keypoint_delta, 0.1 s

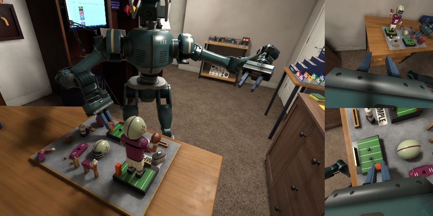R -189 435 559, 45 87 -21, -42 0 -91, 13. L 363 244 620, -58 54 -61, -72 1 69, 40. Base. Camera 1306, 4 51 86, 100 -7 0

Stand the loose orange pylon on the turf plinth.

R500504500495500488505500512
